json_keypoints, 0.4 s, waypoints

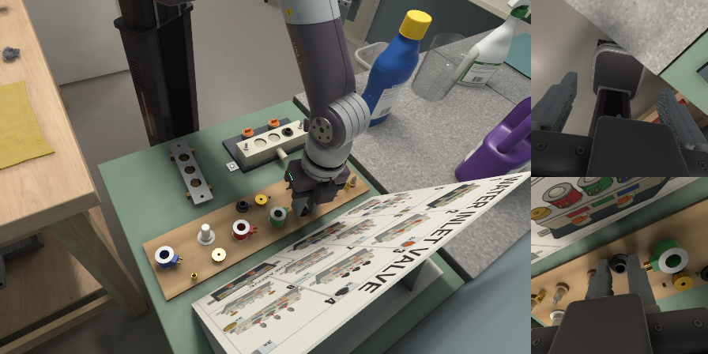R 538 -370 33, 0 0 -100, -68 -73 0, 22. L 411 49 186, 0 0 -100, 0 -100 0, 94. Base. Camera 580 -714 536, -22 57 -79, 87 49 11
{"right": {"points": [538.6, -370.5, 152.7, 552.4, -355.0, 32.6, 524.0, -385.5, 32.7]}, "left": {"points": [411.2, 48.5, 305.7, 411.0, -8.3, 185.6, 411.0, 105.7, 185.8]}, "base": [0.0, 0.0, 0.000]}

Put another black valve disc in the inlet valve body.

{"right": {"points": [538.4, -370.6, 148.3, 552.4, -355.2, 28.3, 524.0, -385.7, 28.3]}, "left": {"points": [411.0, 48.6, 305.7, 410.9, -8.3, 185.6, 410.9, 105.7, 185.7]}}
